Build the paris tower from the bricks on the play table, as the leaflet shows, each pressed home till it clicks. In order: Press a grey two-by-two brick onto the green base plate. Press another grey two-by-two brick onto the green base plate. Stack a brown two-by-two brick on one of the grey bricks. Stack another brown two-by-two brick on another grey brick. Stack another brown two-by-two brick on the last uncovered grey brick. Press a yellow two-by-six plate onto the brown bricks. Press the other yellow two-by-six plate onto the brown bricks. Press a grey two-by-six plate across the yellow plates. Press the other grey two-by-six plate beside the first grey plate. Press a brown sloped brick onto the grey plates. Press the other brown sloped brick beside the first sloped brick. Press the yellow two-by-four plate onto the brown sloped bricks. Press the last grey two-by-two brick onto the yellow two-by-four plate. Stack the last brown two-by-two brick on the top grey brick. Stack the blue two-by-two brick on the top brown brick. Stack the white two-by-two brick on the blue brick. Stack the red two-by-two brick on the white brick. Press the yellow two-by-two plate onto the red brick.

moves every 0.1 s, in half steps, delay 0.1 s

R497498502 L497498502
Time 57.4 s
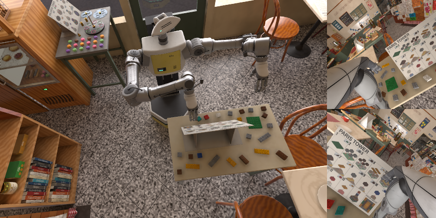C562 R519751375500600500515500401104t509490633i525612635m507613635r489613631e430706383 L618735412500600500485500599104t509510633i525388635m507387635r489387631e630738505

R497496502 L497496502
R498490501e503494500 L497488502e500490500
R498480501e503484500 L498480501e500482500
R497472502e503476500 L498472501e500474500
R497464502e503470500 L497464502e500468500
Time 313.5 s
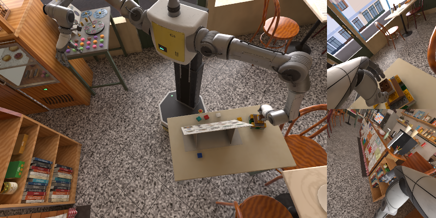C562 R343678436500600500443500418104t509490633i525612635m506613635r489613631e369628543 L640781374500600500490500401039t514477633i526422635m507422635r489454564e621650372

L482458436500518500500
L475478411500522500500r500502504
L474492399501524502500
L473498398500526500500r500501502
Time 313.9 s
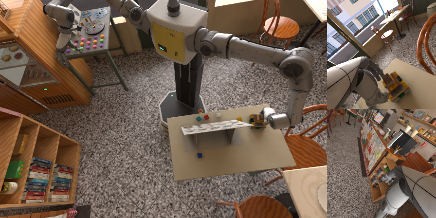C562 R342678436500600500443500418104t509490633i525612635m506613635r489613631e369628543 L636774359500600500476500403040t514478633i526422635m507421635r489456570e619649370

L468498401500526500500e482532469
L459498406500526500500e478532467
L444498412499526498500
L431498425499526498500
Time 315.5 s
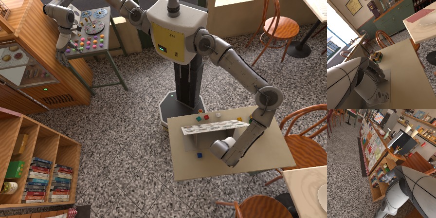C562 R342678436500600500443500418104t509490633i525612635m506613635r489613631e370628543 L564773315500600500415500448040t514478633i526422635m507421635r489457571e591672343

L397500480498524501500
L397504480500526500500
L403518481500526500500
L412536483498526501500
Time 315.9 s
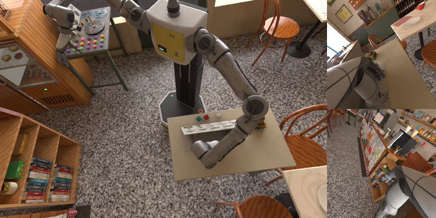C562 R342678436500600500443500418104t509490633i525612635m506613635r489613631e370628543 L542773310500600501406500465040t514478633i526422635m507421635r489457571e576679336

L441564494498526501500
L473586508498524501500
L493586520498522501500
L500574527498518501500
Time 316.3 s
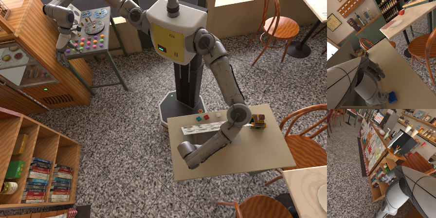C562 R342678436500600500443500418104t509490633i525612635m506613635r489613631e370627543 L531788310500600501402500483040t514478633i526422635m507421635r489457571e566689335

L500556527498512501500
L501542524
L499526516
L500514510
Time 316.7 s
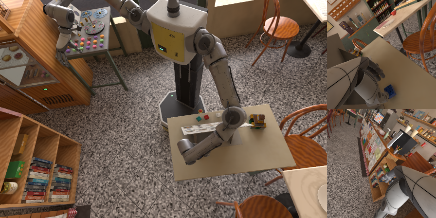C562 R342678436500600500443500418104t509490633i525612635m506613635r489613631e370627543 L530800315500600500401500490040t514478633i526422635m507421635r489457571e564695337

hold
hold
L502500503
hold
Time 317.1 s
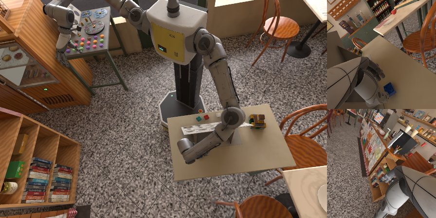C562 R342678436500600500443500418104t509490633i525612635m506613635r489613631e370627543 L530801315500600500401500490040t514478633i526422635m507421635r489457571e563696337

L501498502
hold
hold
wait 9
L501512502499502498500
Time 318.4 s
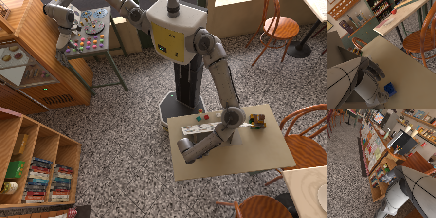C562 R342678436500600500443500418104t509490633i525612635m506613635r489613631e370627543 L530801315500600500401500490040t514478633i526422635m507421635r489457571e564696337

L501524502
L501528502
L503528500
L501526502
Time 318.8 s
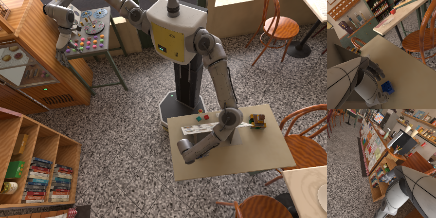C562 R342678436500600500443500418104t509490633i525612635m506613635r489613631e370628543 L530807315501600500400501491040t514478633i526422635m507421635r489457571e561700338

L501522502i500501500m500501500
L501516502t500497501i500504500m500505500
L501510502
L503506500t501496500i500504500m500505500
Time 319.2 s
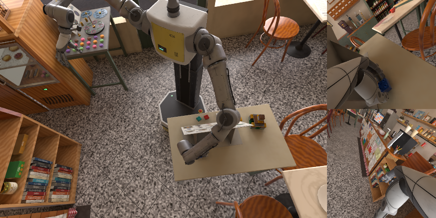C562 R342678436500600500443500418104t509490633i525612635m506613635r489613631e370627543 L530811316500600500400500491035t514476634i526425635m507425635r489457571e559702339

Lt501495500i500504500m500505500
Lt501495500m500505500
Lt500501500i500504500m500502500
Lt500495499i499502500m500503499
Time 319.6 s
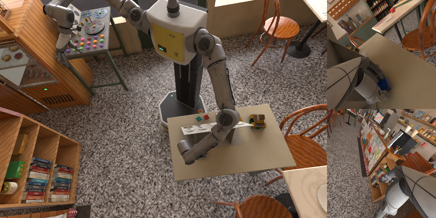C562 R342678436500600500443500418104t509490633i525612635m506613635r489613631e370627543 L530812315500600500400500491029t515474634i526428635m507428636r489457571e559703339

Lt502481495i498507498m499508496r500500497
L501496502t503468489i498512496m499514494
L501480502t504466488i498515495m499515494r500500497
L504462502t503467488i498516495m499516494r500500497
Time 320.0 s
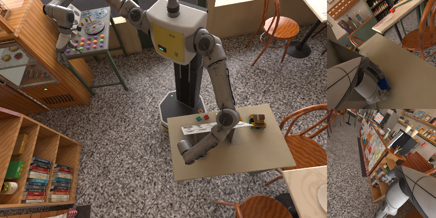C562 R342678436500600500443500418104t509490633i525612635m506613635r489613631e370628543 L530810316500600500400500491026t515471634i525429635m506429635r489457568e560701338

L517446502500494500500t503468488r500500497
L534438505500488500500t503468488r500500497
L564446509501480502500t503468488m500516493r500499497
L592460513501472502500t503468488r500499497
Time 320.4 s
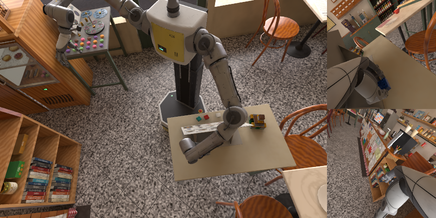C562 R342678436500600500443500418104t509490633i525612635m506613635r489613631e370627543 L537798317500600499402500482026t515471634i525429635m506429635r489456565e570692338

L606472515502470499500t502468488r500499497
L609480515502470499500t502468488r500499497
L609482515500470500500t502468488
L608480514501470502500t502468488r500499499
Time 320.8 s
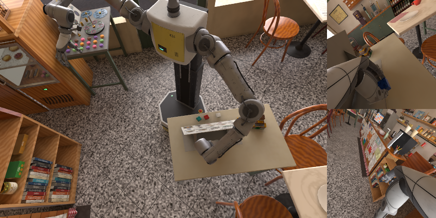C562 R342678436500600500443500418104t509490633i525612635m506613635r489613631e370628543 L561793319500600499408500461026t515471634i525429635m506429635r489455561e587685343

L609480515501470502500t502468488r500498499
L609482515500470500500t502468488
L608482517500470500500t502468488
L609480515500470500500t502468488
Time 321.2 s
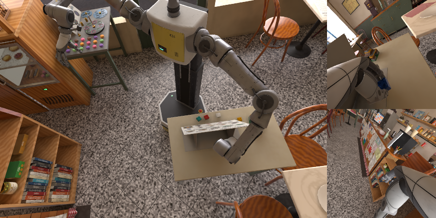C562 R342678436500600500443500418104t509490633i525612635m506613635r489613631e370628543 L584790322500600500419500441026t515471634i525429635m506429635r489453560e600677350

L609480515500470500500t501468488
L608480517500470500500t501468488
L607480519500472500500t501468488
L605478523500472500500t501468488
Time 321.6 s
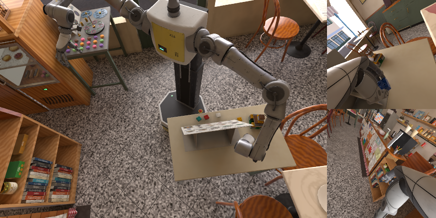C562 R343678436500600500443500418104t509490633i525612635m506613635r489613631e369628543 L607786326500600500435500424026t515471634i525429635m507429635r489453560e608670357

L599474538500470500500t501468488
L591470551500470500500t501468488
L577468569500470500500t501468488i499516495
L561466584500470500500t501468488
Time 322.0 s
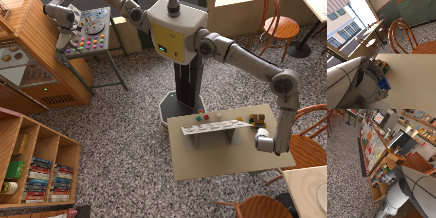C562 R343678436500600500443500418104t509490633i525612635m506613635r489613631e369628543 L627780336500600500453500412026t515471634i525429635m507429635r489453560e615662364

L545464594500470500500t501468488
L533462600500472500500t501468488
L528462604501472502500t500468488
L525466604501470502500t500468488
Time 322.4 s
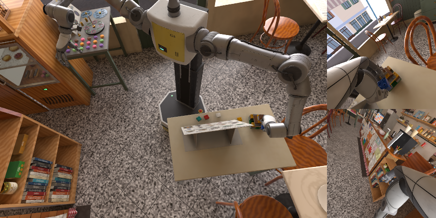C562 R343678436500600500443500418104t509490633i525612635m506613635r489613631e369628543 L636773357501600499474500404026t515471634i526429635m507429635r489453560e619647371

L523474593501474502500t500468488
L520486580501478502500t500468488
L515506556501486502500t500468488
L508522534501492502500t500468488
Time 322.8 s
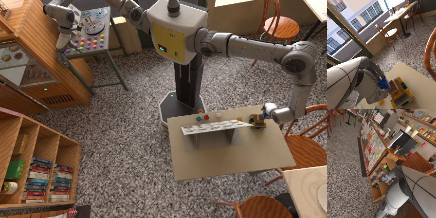C562 R342678436500600500443500418104t509490633i525612635m506613635r489613631e369628543 L640770373501600500490500401026t515471634i526429635m507429635r489453560e619641373

L504522515t500468488
L500516507t500468488
L500508503t500468488
Lt500468488
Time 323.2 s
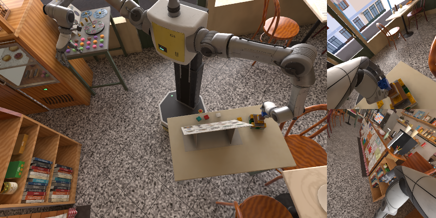C562 R343678436500600500443500418104t509490633i525612635m506613635r489613631e369628543 L641774375500600500491500400026t515471634i526429635m507429635r489453560e620644373

L500498503t500468488
Lt500468488
Lt500468488
Lt500468488
L501504502500502500500t500468488
L503516500500504500500t500468488
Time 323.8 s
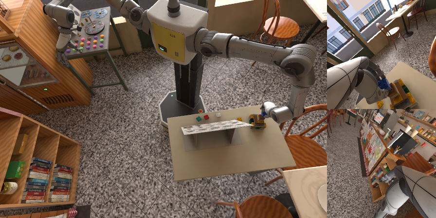C562 R342678436500600500443500418104t509490633i525612635m506613635r489613631e369628543 L641774375500600500491500400026t515471634i526429635m507429635r489453560e620645373

L503522500t500468488
L503520500500502500500t500468488
L501516502t500468488
L500512503t500468488
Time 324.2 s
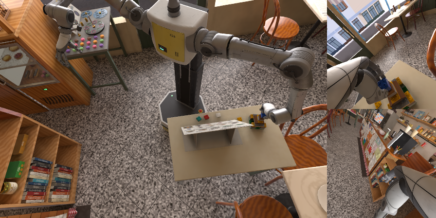C562 R343678436500600500443500418104t509490633i525612635m506613635r489613631e369628543 L641779374500600500489500401026t515471634i526429635m507429635r489453560e621649373

L500506503t500468488
L500502503t500468488
Lt499468488
L501500504t499468488
L499500506t499468488
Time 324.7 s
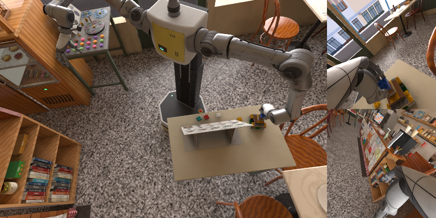C562 R342678436500600500443500418104t509490633i525612635m506613635r489613631e369628543 L641780375500600500489500401026t515471634i526429635m507429635r489453560e621650373

L497500502t499468488
L496498498t499468488
L500498497t499468488
L504498499t499468488
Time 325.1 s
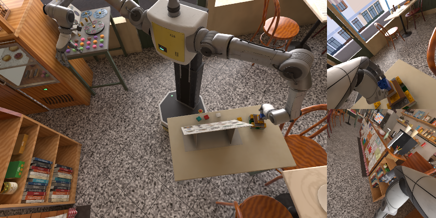C562 R343678436500600500443500418104t509490633i525612635m506613635r489613631e369628543 L641780374500600500489500401026t515471634i526429635m507429635r489453560e621650373

L507500502t499468488
L504500505t499468488
Lt499468488
L497502502t499468488
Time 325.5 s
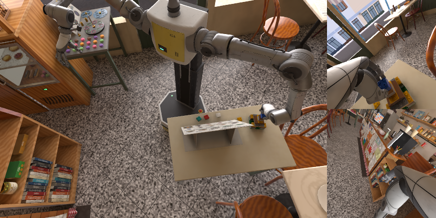C562 R342678436500600500443500418104t509490633i525612635m506613635r489613631e369628543 L641780374500600500489500401026t515471634i526429635m507429635r489453560e621651373

L497508502t499468488
L498512501t499468488
L498514501t499468488
L498516501498500501500t499468488m499515494
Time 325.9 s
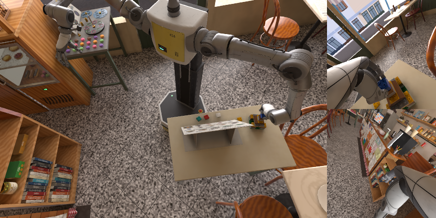C562 R342678436500600500443500418104t509490633i525612635m506613635r489613631e369628543 L641781375501600500489500401025t515471634i526429635m507430635r489453560e621651373

Lt499468488
Lt503467488m499516494
Lt503467488
Lt503467488
L498512501t503467488
L498506501t503467488
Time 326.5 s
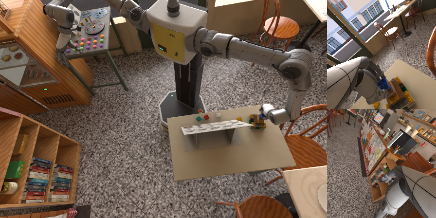C562 R342678436500600500443500418104t509490633i525612635m506613635r489613631e369628543 L641781375501600500489500401025t515471634i526430635m507430635r489453560e621651373

L498502501t503467488
L498498501t503467488
L498494501t503467488
L498492501t503467488i497515495
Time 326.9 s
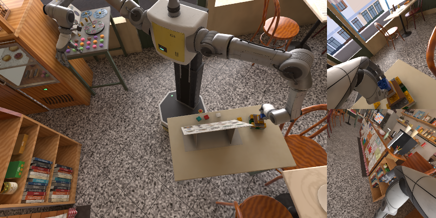C562 R343678436500600500443500418104t509490633i525612635m506613635r489613631e369628543 L641780374500600500489500401026t515471634i526429635m506429635r489453560e621650373

Lt503467488
Lt503468488
Lt503468488
Lt503468488
Lt503468488
Lt503468488
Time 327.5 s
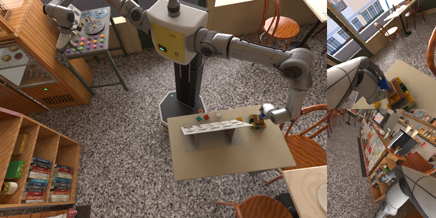C562 R343678436500600500443500418104t509490633i525612635m506613635r489613631e369628543 L641779374500600500489500401026t515471634i525429635m506430635r489453560e621650373

L500500500500502500500t503468488
Lt503468488
L500502503t503468488
L500504503t503468488
Lt503468488
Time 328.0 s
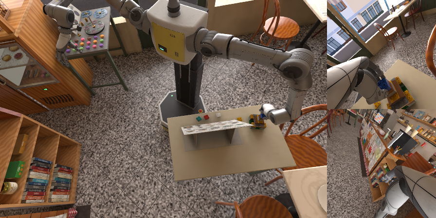C562 R342678436500600500443500418104t509490633i525612635m506613635r489613631e369628543 L641780374500600500488500401026t515471634i525429635m506430635r489453560e621650373

L500500503t503468488
L501500504t503468488
L499500506t503468488
L497500502t503468488
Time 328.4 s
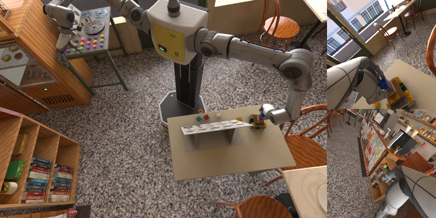C562 R342678436500600500443500418104t509490633i525612635m506613635r489613631e369628543 L641780374500600500488500401026t515471634i525429635m506430635r489453560e621650373

L499500498t502468488
L500500497t502468488m500516493
L503500500t502468488
L504500502t502468488
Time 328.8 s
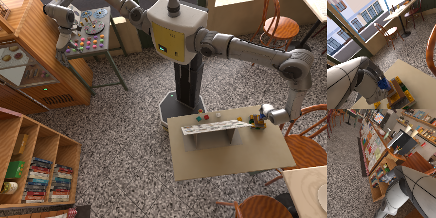C562 R342678436500600500443500418104t509490633i525612635m506613635r489613631e369628543 L641780374500600500488500401026t515471634i525429635m507430635r489453560e621651373

L504498505t502468488
L503498508t502468488
L500500507t502468488
L495500504t502468488
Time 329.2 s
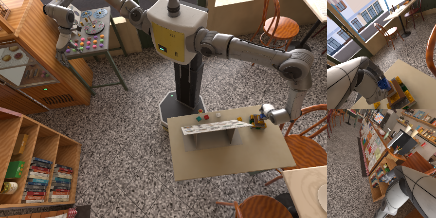C562 R343678436500600500443500418104t509490633i525612635m506613635r489613631e369628543 L641780375500600500488500401026t515471634i525429635m507430635r489453560e621650373

L493498500t502468488
L493498498t502468488
L498500497t502468488
L502500496t502468488
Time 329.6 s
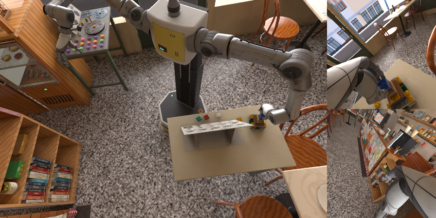C562 R343678436500600500443500418104t509490633i525612635m506613635r489613631e369628543 L640780374500600500488500401026t515471634i525429635m507430635r489453560e621650373

L506498498t502468488
L507500500t502468488
L508500504t502468488
L506498508t502468488
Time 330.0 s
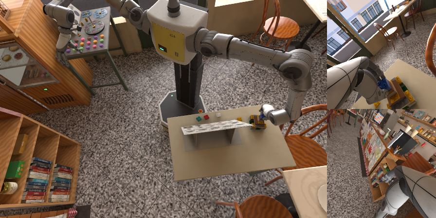C562 R342678436500600500443500418104t509490633i525612635m506613635r489613631e369628543 L641781373500600500488500401026t515471634i525429635m507430635r489453560e621651373

L502498509t502468488
L499500508t502468488m498517492
L496500505t502468488
Lt502468489i499514496m499517493
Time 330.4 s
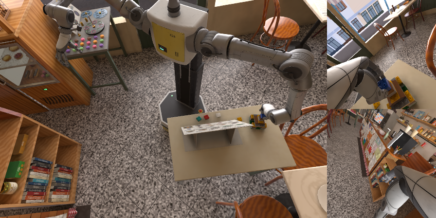C562 R343678436500600500443500418104t509490633i525612635m506613635r489613631e369628543 L641781375500600500488500401026t515471634i525429635m506430635r489453560e621650373

L497498500t502468488m500516493
L498498497t502468488
L499502498t502468488
L500508500t502468488
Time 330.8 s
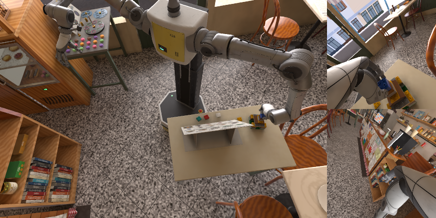C562 R343678436500600500443500418104t509490633i525612635m506613635r489613631e369628543 L641781374500600500488500401026t515471634i526429635m506430635r489453560e621651373

L501512502t502468488
L501514502t502468489m499517493
L501514502t502468489
Lt502468488
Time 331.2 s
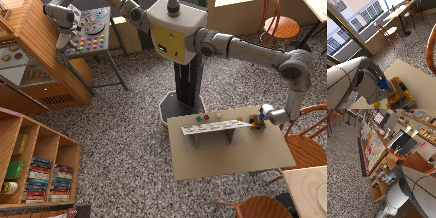C562 R342678436500600500443500418104t509490633i525612635m506613635r489613631e369628543 L641782374500600500488500401026t515471634i526429635m506430635r489453560e622652373

Lt502468488
Lt502468488
Lt502468488
L501508502t500483496i499507498m500509497
L501500502t500500501i500501500m500501500
L501498502t500501500i500499500m500499500
hold
